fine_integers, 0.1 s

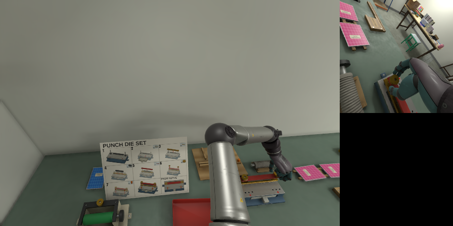R 435 -441 104, 0 0 -100, -81 -59 0, 34, tips 16 22 124, 23 71 125, 7 72 125, -10 42 57, -22 41 51. Base. Camera 29 144 846, 79 -8 -61, -10 -100 0
43462,-44065,10351,27990,-14261,-83,3435,1575,2177,12381,2332,7071,12501,664,7153,12516,-963,4226,5680,-2200,4112,5114,0,0,0

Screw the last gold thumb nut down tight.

43482,-44157,10353,29987,-9444,31,3632,1578,2129,12478,2341,7261,12528,660,7318,12476,-964,3970,6204,-2141,3954,5639,2,-14,-4
